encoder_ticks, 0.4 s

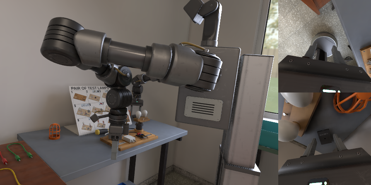R joints 86 49 -116 41 -68 20 153, 546 -628 31, 0 0 -100, 92 39 0, 56. L joints 99 28 -117 143 -69 -13 41, 335 213 83, 0 0 -100, 35 -94 0, 50. Torso joints 747. Base. Camera 62 834 403, 30 -95 -12, -95 -31 9
3031,2610,728,2514,1271,2273,3788,56,3177,2369,716,3671,1258,1903,2509,50,747,0,0,2048

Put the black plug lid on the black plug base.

3005,2587,718,2469,1286,2296,3771,56,3177,2369,716,3672,1258,1903,2510,50,747,0,0,2048
